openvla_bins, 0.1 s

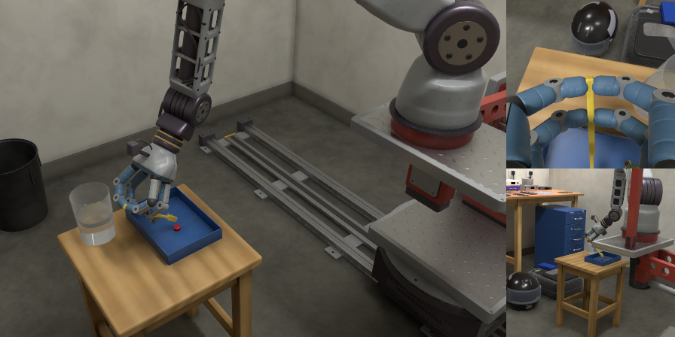R -250 91 1032, -46 89 -2, -76 -38 52, 2, tips 18 -9 130, 18 9 130, -18 9 130, -18 -9 130. Camera 1255, 0 -82 -57

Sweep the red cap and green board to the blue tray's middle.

119 117 136 119 128 138 0 128 128 128 128 128 128 128 128 128 128 128 128
